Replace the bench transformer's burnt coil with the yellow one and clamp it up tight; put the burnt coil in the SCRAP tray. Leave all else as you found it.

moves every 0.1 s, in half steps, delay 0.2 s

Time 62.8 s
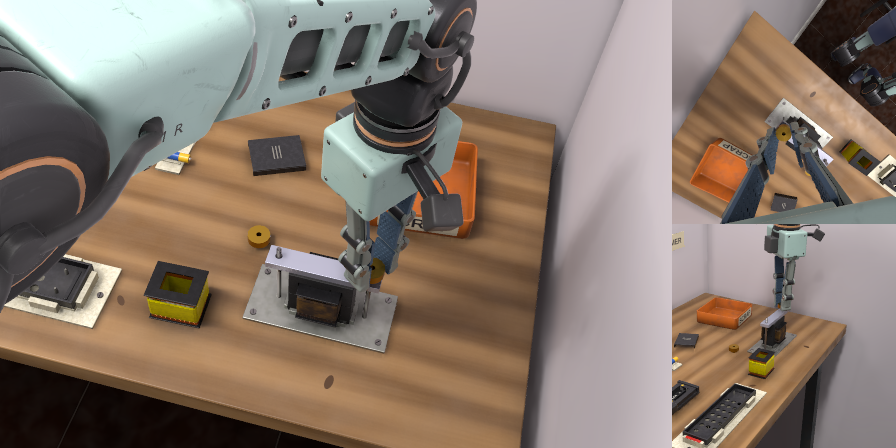C552 R517650363500600500432500427022e470547296

R500500500500406500500
R500500500501450502500
hold
hold
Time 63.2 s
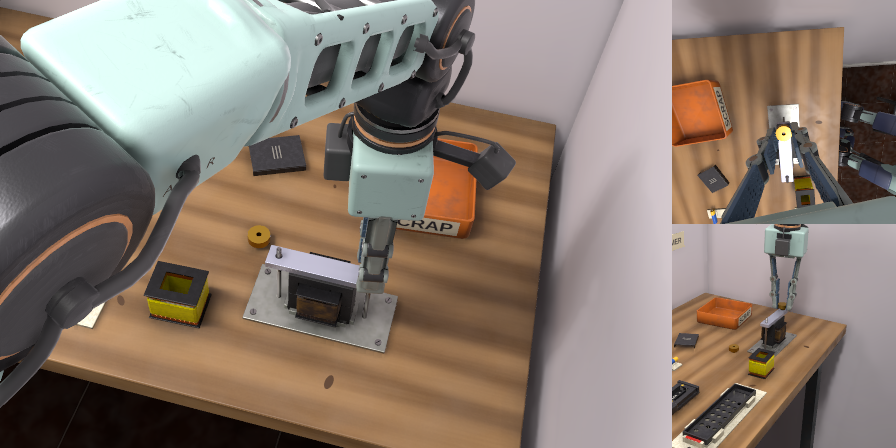C552 R517650362500600500509500400022e475548293

R500500500500500500510
R500500500500500500508
hold
hold
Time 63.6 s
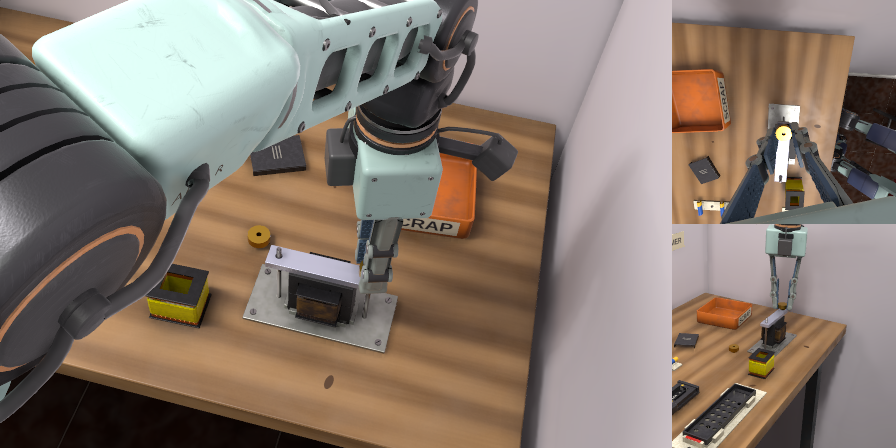C552 R517650362500600500511500401030e475548293

R500500500500504500500
R500500500500538500500
R500500500500582500500
R500500500497606499500
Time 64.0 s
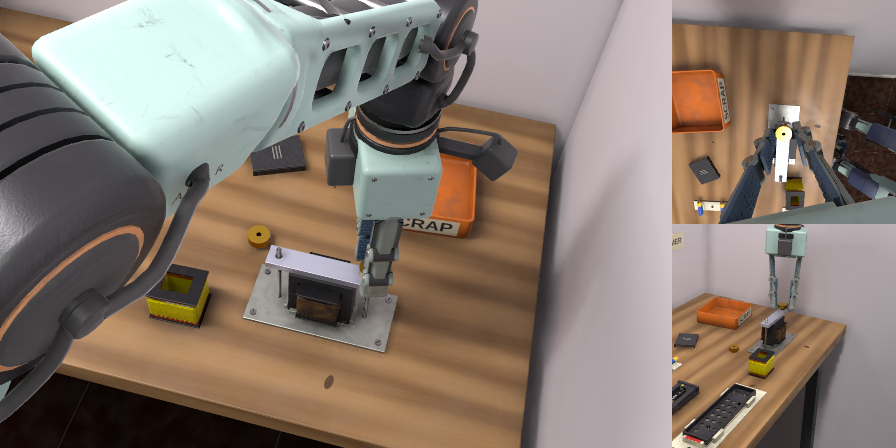C552 R517650362500600500510500400031e475548293

R500500500497610499500
R500500500499610498500
R500500500500610500500
R500500500500612500500
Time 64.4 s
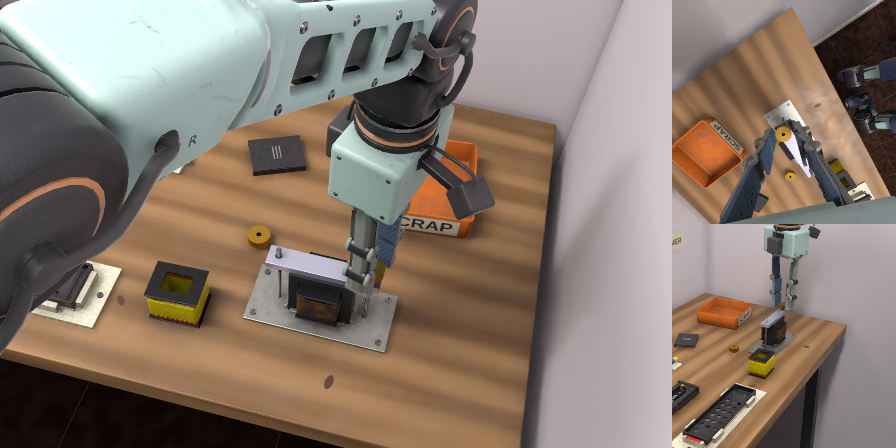C552 R517650362500600500442500419030e471547296

R502500499499610498500
R500500500499610498500
R500500500500610500500
R500500500500612500500
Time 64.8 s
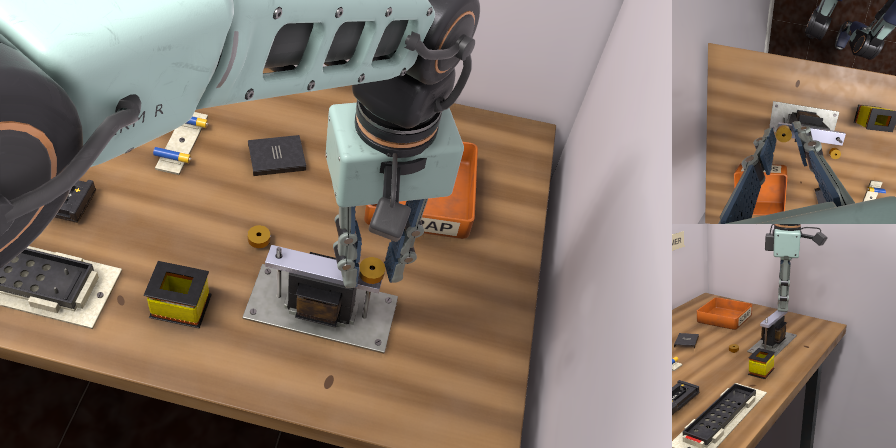C552 R517650362500600500401500490030e467546300

R500500500497610499500
R500500500497610499500
R500500500500612500500
R499500498500612500500e487500511
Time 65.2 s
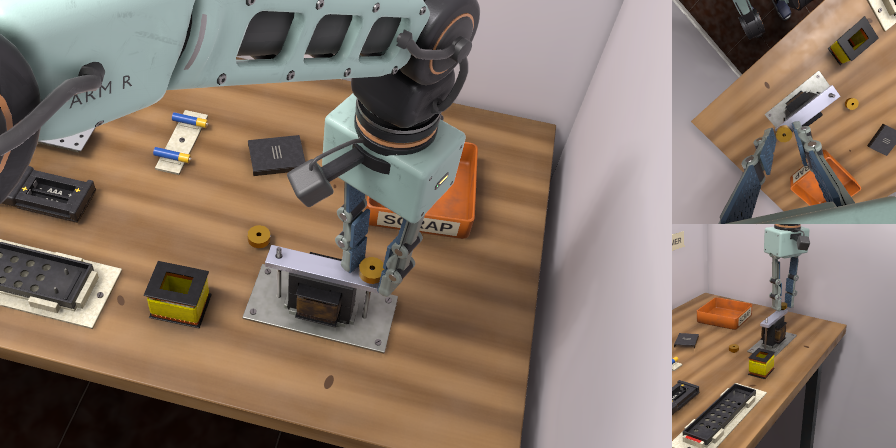C552 R517650362500600500434500575031e461546305

R501500497499612498500
R502502499499612498500
R500500500499610498500
R500500500499610498500
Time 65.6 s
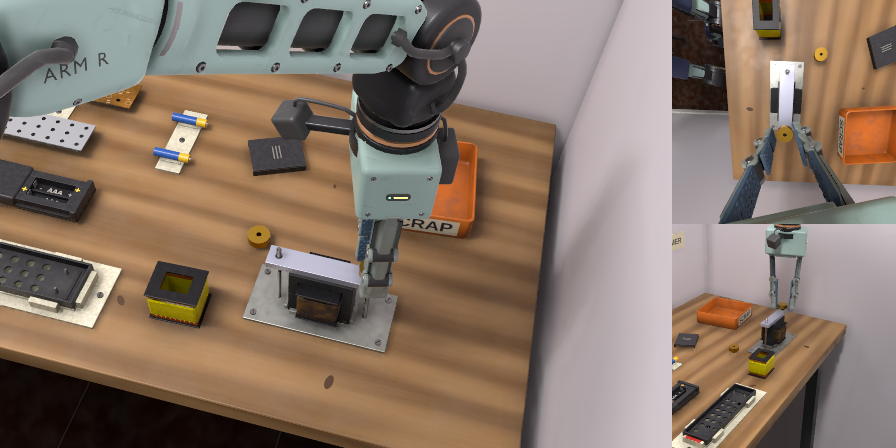C552 R517650362500600500513500599030e458547308

R500500500499610498500
R500500500500610500500
R500500500500610500500
R500500500499610498500
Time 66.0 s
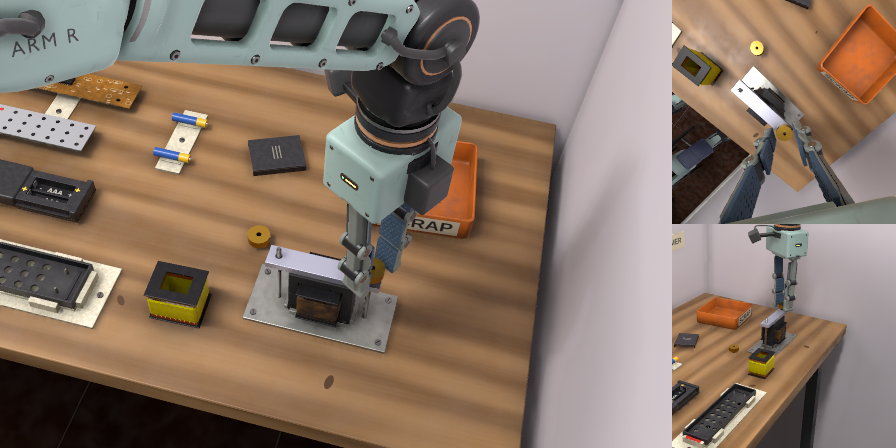C552 R517650362500600500583500556030e454548312

R500500500499612498500
R500500500499612498500
R500500500499606498488
R500500500499574498500
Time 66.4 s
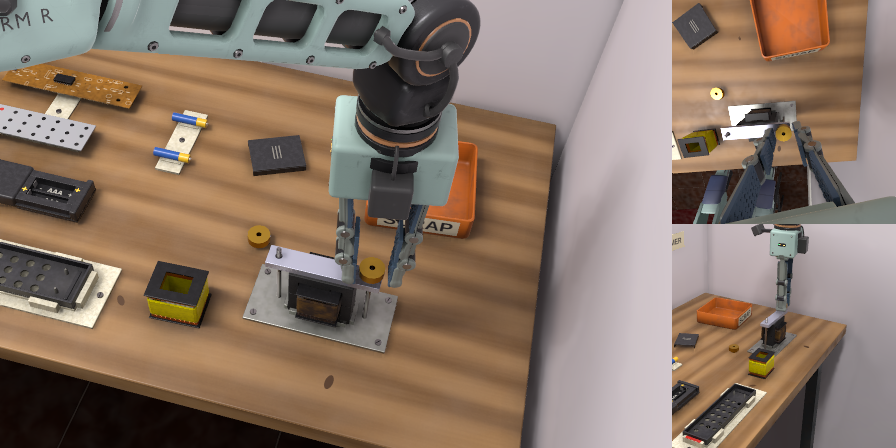C552 R517650362500600500599500486030e450549316

R500500500500528500500
hold
R501500497500496500500
R501500497500460500495
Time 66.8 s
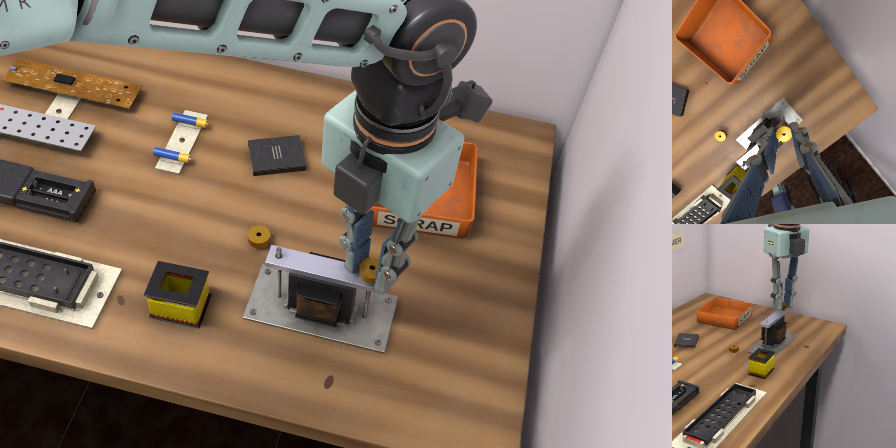C552 R517650363500600500578500437023e447551319

R501500497500416500500
R501500497500394500500
R502500499501388502500
R502500499499386503500
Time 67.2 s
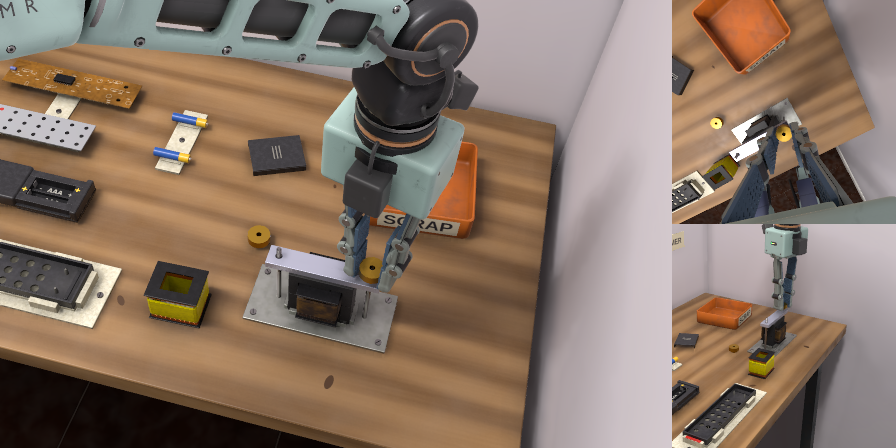C552 R517650363500600500593500464022e449550317

R499500498501384502500
R499500498501388502500
R499500498501388502500
R499500498499388503500
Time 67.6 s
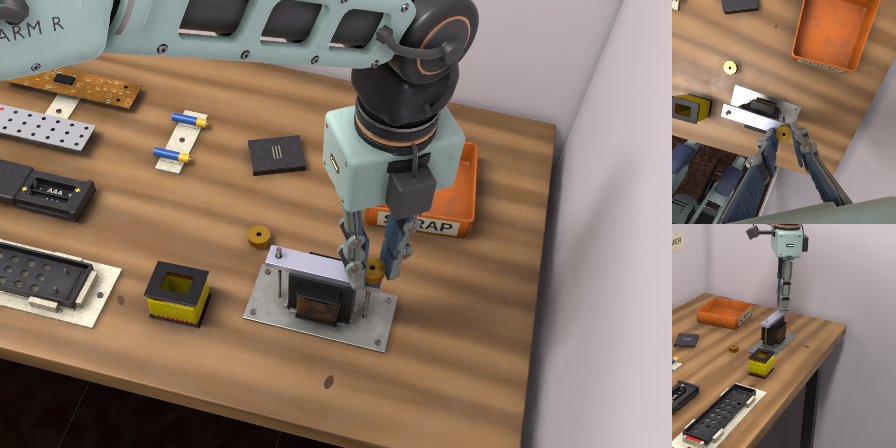C552 R517650363500600500588500547022e453548312

R499500498499388503500
R499500498501388502500
R497500499499386503500
R497500499499386503500
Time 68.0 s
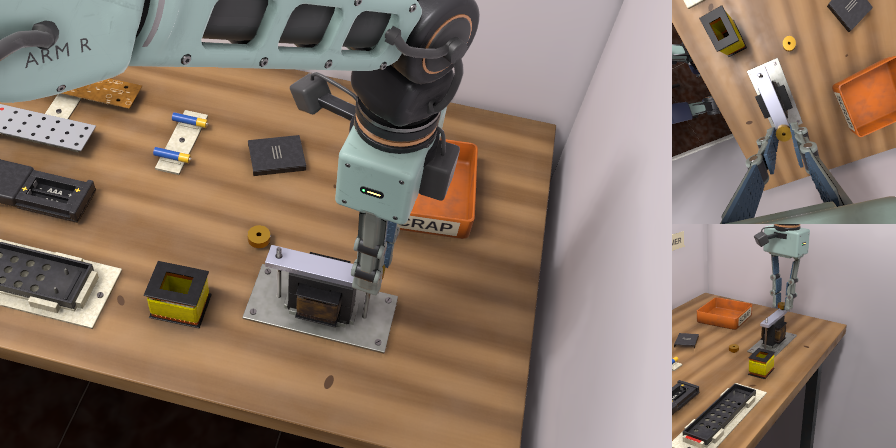C552 R517650363500600500523500597022e458546308

R497500499501388502500
R497500499501388502500
R497500499499388503500
R497500499499388503500
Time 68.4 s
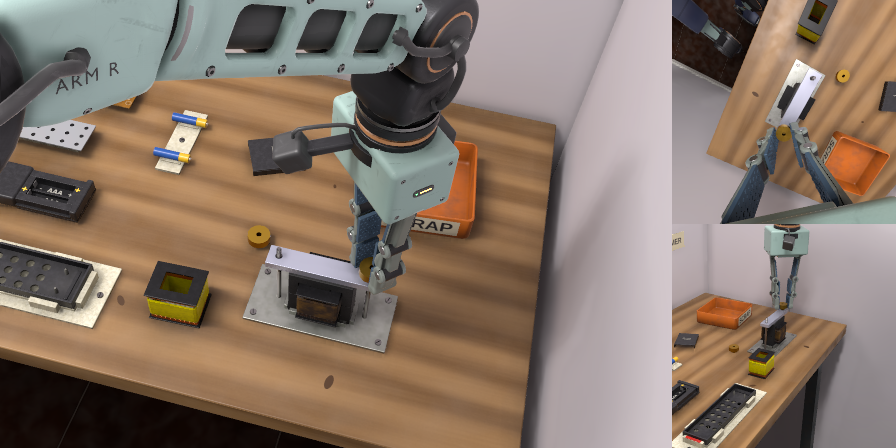C552 R517650363501600500433500574022e463546303

R499498496501388502500
R499498498501388502500
R499496498500388500500
R499496498500388500500
